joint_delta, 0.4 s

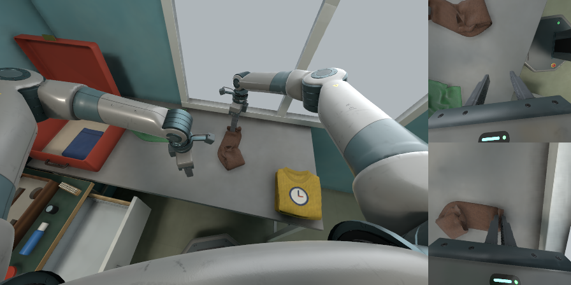R joints 76 21 -108 53 105 -69 -29, 695 -192 222, -18 11 -98, 83 -51 -21, 8. L joints 84 21 -109 123 69 -77 18, 448 43 332, 7 0 -100, -100 -5 -7, 58. Torso joints 789. Base. Head -8 55. Camera 128 -10 938, 56 -8 -82, -14 -99 0

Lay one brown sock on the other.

R500500500499500500499498 L503537501527531506481500 B500500500 E499500
